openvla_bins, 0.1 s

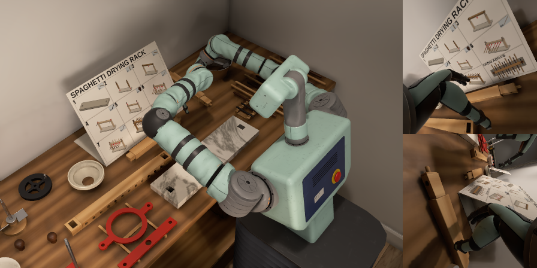R -47 -227 1874, -36 39 85, -65 54 -53, 52, tips 13 7 105, 18 72 105, 3 72 105. L -101 -89 1627, -1 70 72, 98 15 -14, 81, tips 13 10 103, 18 -89 104, 3 -90 105. Base. Camera 1250, 1 -70 -72

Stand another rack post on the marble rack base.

128 132 131 126 134 134 163 128 128 128 128 128 128 128 128 128 128 128 128 128 128 128 255 128 128 128 128 128 128 128 128 128 128 128 128
